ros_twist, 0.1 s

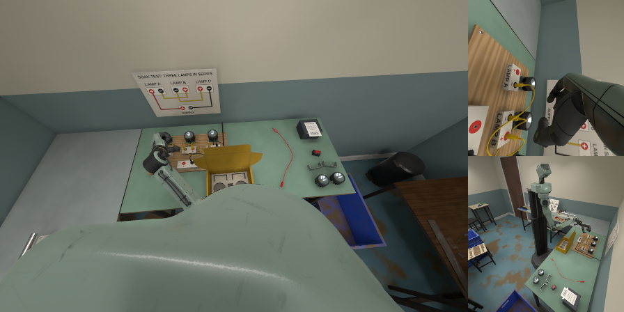R 454 484 157, 71 -14 -69, 28 95 10, 25, tips 22 25 129, 22 86 131, 8 53 89, -13 48 79. Base. Camera 93 21 850, 48 15 -86, 31 -95 0

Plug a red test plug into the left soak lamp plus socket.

twist: {linear: {x: 0.091, y: -0.210, z: 0.058}, angular: {x: 0.09, y: 0.56, z: -0.59}}
gripper: {position: 0.024}
thumb: {thumb_x: 0.000, thumb_y: 0.000, thumb_z: 0.000}
index: {index_x: 0.000, index_y: 0.000, index_z: 0.000}
middle: {middle_x: 0.000, middle_y: 0.000, middle_z: 0.000}
ring: {ring_x: 0.000, ring_y: 0.000, ring_z: 0.000}
cmd_vel: {linear: {x: 0.000, y: 0.000}, angular: {z: 0.00}}
